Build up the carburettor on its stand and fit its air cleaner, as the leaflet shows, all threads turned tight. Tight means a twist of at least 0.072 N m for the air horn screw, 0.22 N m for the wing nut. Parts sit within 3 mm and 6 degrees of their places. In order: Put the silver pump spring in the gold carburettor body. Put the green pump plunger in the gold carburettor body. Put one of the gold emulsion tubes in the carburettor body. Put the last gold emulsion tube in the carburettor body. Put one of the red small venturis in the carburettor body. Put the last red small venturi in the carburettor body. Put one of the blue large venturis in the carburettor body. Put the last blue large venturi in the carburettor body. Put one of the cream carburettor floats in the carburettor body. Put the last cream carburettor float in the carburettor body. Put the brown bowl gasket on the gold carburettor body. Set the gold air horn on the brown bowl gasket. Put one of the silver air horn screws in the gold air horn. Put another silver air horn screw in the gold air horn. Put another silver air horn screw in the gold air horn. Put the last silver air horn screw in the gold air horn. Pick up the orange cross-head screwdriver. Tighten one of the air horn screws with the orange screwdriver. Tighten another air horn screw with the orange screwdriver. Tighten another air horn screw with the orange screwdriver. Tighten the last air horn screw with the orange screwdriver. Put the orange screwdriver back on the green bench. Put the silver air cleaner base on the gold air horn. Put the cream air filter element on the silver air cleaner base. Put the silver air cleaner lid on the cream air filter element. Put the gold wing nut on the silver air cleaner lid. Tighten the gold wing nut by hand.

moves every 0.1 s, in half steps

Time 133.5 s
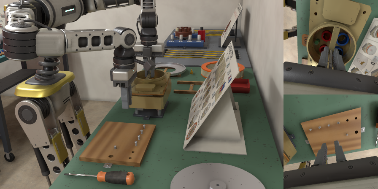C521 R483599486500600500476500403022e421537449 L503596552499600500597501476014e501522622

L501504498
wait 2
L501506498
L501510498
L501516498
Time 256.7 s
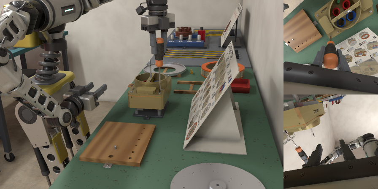C521 R456593524548484586413501549048e399544446 L511567525501600499591500541030e490508595

L500508500502618501500
L500508500502618501500
L502508501502618501500
L502508501500618500500
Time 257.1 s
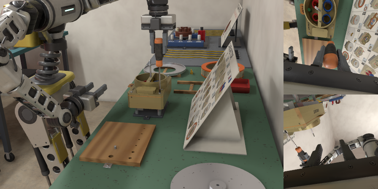C521 R456593524548484586413501549048e399544446 L511567525500600499590500456030e491511595

L500508503500618500500
L502508501502618501500
L500508500502618501500
L500508500501620498500
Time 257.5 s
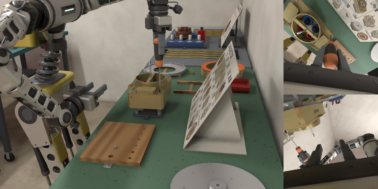C521 R456593524548484586413501549048e399544446 L511567525500600499522500403030e492514595

L500508500500620500500
L502508501502618501500
L500508500502610501500
L500508500500568500500
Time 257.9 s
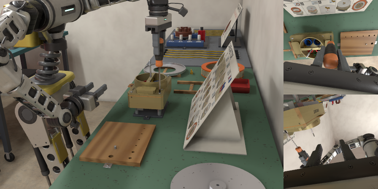C521 R456593524548484586413501549048e399544446 L512567525499600500444500417030e492516595

L500508500500524500500
hold
hold
L500500500
L500492500500494500500
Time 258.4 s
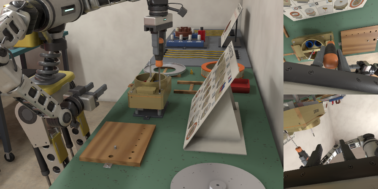C521 R457593524548484586413501549048e399544446 L511567525500600500441500419030e492516595

L502490501500452500500e497486500
L500494503500408500500e497484500
L499500502500388500500
L500500500500384500500
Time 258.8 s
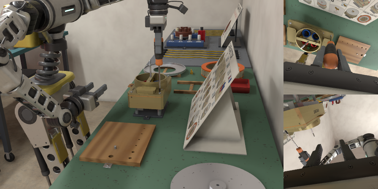C521 R457593524548484586413501549048e399544446 L511566526500600500495500400030e492514595

L500498500500384500500
L500498500500384500500
L500500500500384500500
L500500500500384500500
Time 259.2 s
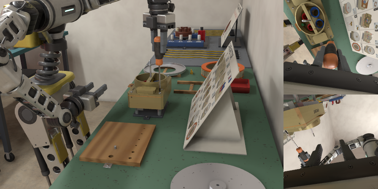C521 R457593524548484586413501549048e399544446 L512565526500600500575500433030e491512595

L500500500500384500500
L500500500500384500500
L500500500500384500500e494482501
L499500502500384500500
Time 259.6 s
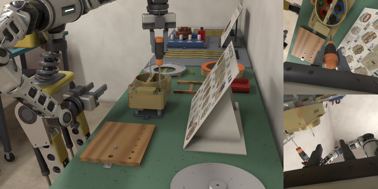C521 R457593524548484586413501549048e399544446 L512566526500600500599500516030e491509595

L500498500500384500500
L500500500500384500500
L500500500500384500500
L500498500500384500500
